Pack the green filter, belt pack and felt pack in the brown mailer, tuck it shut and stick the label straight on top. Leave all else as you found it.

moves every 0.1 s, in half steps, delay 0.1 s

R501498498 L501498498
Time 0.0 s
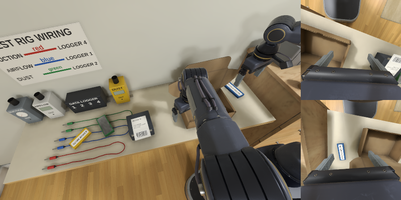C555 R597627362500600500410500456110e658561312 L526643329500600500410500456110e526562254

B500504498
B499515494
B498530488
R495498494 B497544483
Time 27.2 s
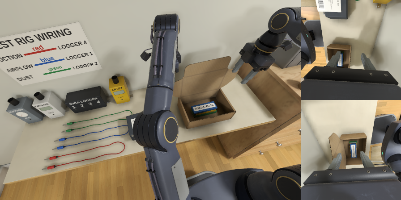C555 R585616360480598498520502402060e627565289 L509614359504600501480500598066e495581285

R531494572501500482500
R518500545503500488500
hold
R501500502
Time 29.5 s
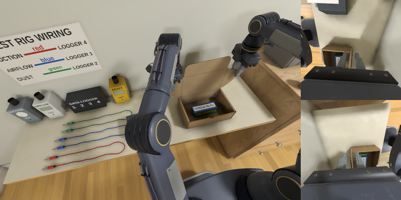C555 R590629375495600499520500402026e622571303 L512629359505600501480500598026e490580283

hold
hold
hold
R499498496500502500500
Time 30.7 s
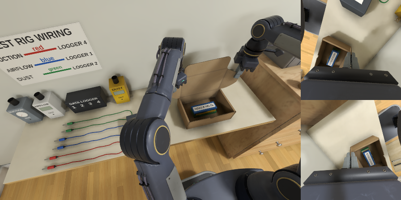C555 R589629369495600501475500403002e623567297 L514629354504600504439499579002e489576277

R490498478500550500500 L518498482500450500500
R487498480500550500500 L518498482500450500500
R485498479500550500500 L519498485500450500500
R485498479500550500500 L520498487498450499500
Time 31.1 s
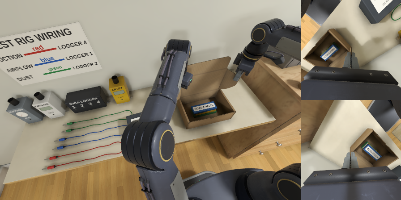C555 R587629365496600503442500418002e623565293 L517629351503600505415500553002e491573274

R483498480500550500500 L522498490498450499500
R482498482500550500500 L522500490500450500500
R481498486500548500500 L523500492500450500500
R479498486500548500500 L523500494500452500500
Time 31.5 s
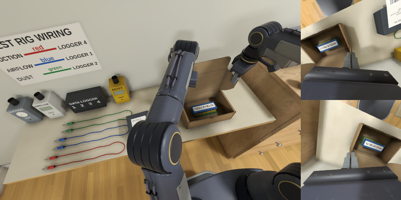C555 R584629362497600505417500444002e622564290 L521629349501600506402500519002e495571272

R479500486502548501500 L523500494502452499500
R480502484508548502500 L523504492508454500500
R484508477519540507500 L521510483520460502500
R490516470531530509500 L520516475530470503500
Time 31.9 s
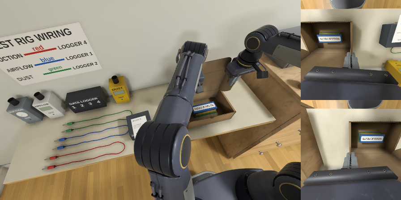C555 R580630359498600509403500475002e621563288 L526630349498600509401499486002e499569270

R498524464541518510500 L514524467542482506500
R502528463545506509500 L508530465546494507500
R506532466547500509500 L506534466547500509500
R507536469547500509500 L503536468547500509500
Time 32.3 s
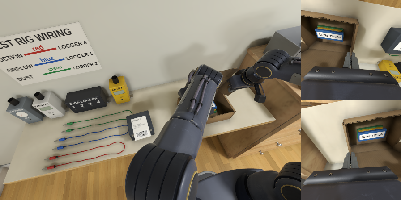C555 R580635353493592538401498485002e630561273 L529635343492592538403501475002e498562256

R506536473545500509500 L503536474545500509500
R505536476542500506500 L502536478543500508500
R503532482538500507500 L501534482538500507500
R502526486529500506500 L503526484530500504500
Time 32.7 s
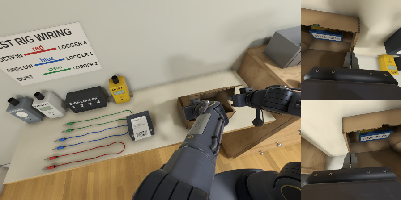C555 R581643348487575565401497484002e637562261 L530643338486575565403503477002e500558244

R498516491515500504500 L501516490518500503500
R497506495506500502500
hold
R498498499500500500500 L500500500
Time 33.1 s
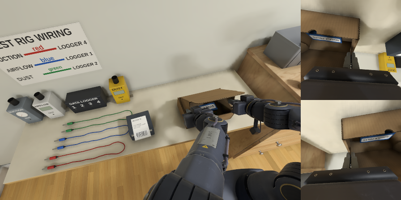C555 R581646347485567573401496484002e637562260 L530646336485567573403503477002e504558243

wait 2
R501498498500500500540
R501498498500500500540
R501500498500500500540
R498498499500500500540
R499498498500500500540
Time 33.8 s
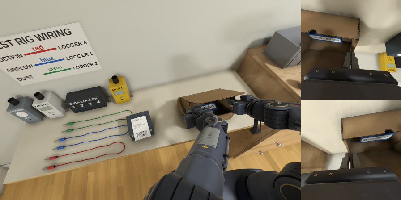C555 R581646347485567573401496484019e637562260 L530646336485567573403503477002e504558243

R501498498500500500540
R501500498500500500540
R500500500500500500540
R498500499500500500540
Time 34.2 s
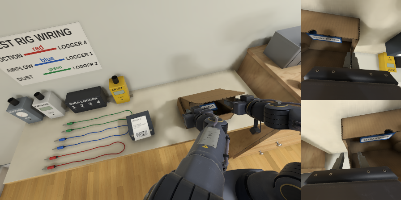C555 R581646347485567573401496484050e637562260 L530646336485567573403503477002e504558243

R501498498500500500540
R501498498500500500538
hold
hold
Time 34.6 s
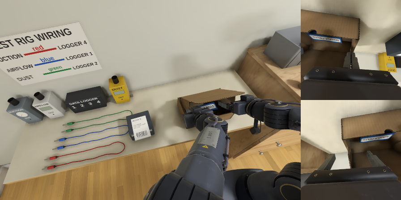C555 R581646347485567573401496484108e637562260 L530646336485567573403503477002e504558243

hold
hold
R501488488
R507474477
R508460467498496493500
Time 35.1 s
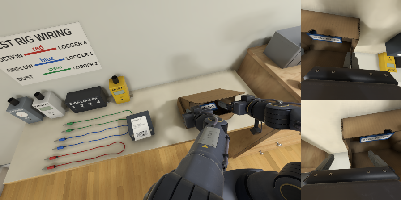C555 R582644345485567573401496484110e638562259 L530646336485567573403503477002e504558243

R506456464496488486500
R495446461492478477500
R486436461487470471500
R473424463484464468500
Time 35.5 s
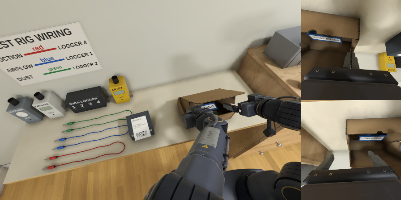C555 R582634338486571569404507473110e644566249 L530646336485567573403503477002e504558243

R463418469480460467500
R452418480476458466500
R442424492473456469500
R436438506472458473500
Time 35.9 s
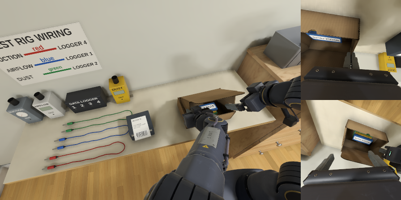C555 R574618333486583554419521446110e646566253 L530646336485567573403503477002e504558243

R430450517472460475500
R427464531474462476500
R424476539475462478500
R429490536475466480500
